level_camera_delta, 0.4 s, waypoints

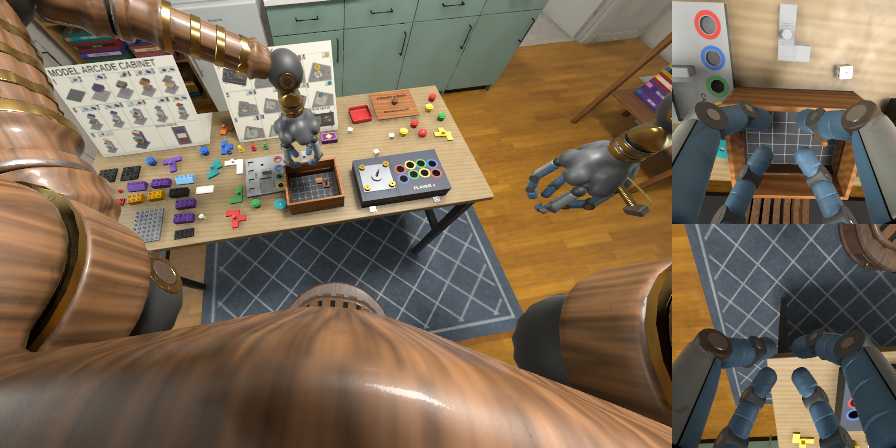R 555 523 306, 0 100 1, -77 0 63, 30, tips 0 -25 178, 25 0 179, 0 25 179, -24 0 178. L -116 600 519, 1 100 0, 53 0 85, 42, tips 0 31 179, 31 0 179, 0 -31 179, -31 0 179. Base. Camera 1522, -1 91 41, 100 1 0

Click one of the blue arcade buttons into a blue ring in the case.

R500500500500500500499t500500500i500500500m500500500r500500500 L349514545500458500501t500500500i500500500m500499500r500500500 B500500500
